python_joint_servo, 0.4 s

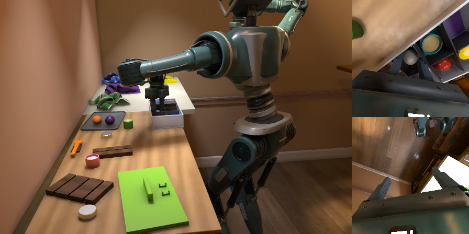R joints -1 121 29 125 -49 92 -136, 296 -293 1160, 0 0 -100, 0 100 0, 110. L joints 70 69 -84 130 -103 85 64, 336 262 896, 0 0 -100, 5 -100 0, 39. Torso joints 400. Base. Camera -722 1138 1332, 69 -65 -32, -69 -72 -2
right.servo_j([-0.015, 2.109, 0.511, 2.175, -0.858, 1.613, -2.374])
right.gripper.move(0.110)
left.servo_j([1.227, 1.210, -1.459, 2.264, -1.801, 1.488, 1.109])
left.gripper.move(0.039)
torso.move(0.400)
base.move(0.000, 0.000, 0.000)

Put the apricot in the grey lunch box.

left.servo_j([1.265, 1.219, -1.423, 2.284, -1.747, 1.531, 1.111])
left.gripper.move(0.052)
